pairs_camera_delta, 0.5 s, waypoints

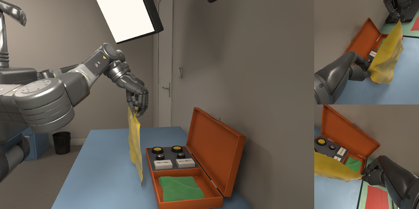R -71 31 752, 0 98 19, 100 1 -2, 0, tips 14 38 126, 24 50 126, 7 49 126, -10 41 63, -21 40 57. L -104 -12 978, -1 98 20, -94 -8 33, 0, tips 14 -37 126, 25 -50 125, 6 -49 127, -10 -41 62, -21 -40 56. Base. Camera 1267, 0 -98 -19

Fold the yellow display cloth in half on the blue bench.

R: position x=-88 y=+67 z=+0 rotation rx=-0.6 ry=-4.4 rz=+4.3 thumb thumb_x=+0 thumb_y=+7 thumb_z=-2 index index_x=-1 index_y=-4 index_z=-1 middle middle_x=+0 middle_y=-4 middle_z=-2 ring ring_x=+0 ring_y=+0 ring_z=+0 little little_x=+0 little_y=+0 little_z=+0 | L: position x=-89 y=+67 z=+0 rotation rx=-0.8 ry=-0.3 rz=+5.0 thumb thumb_x=+1 thumb_y=-8 thumb_z=-2 index index_x=-1 index_y=+4 index_z=-1 middle middle_x=-1 middle_y=+5 middle_z=-3 ring ring_x=+0 ring_y=+1 ring_z=+0 little little_x=+0 little_y=+0 little_z=+0 | base forward=+0 left=+0 turn_left=+0.0
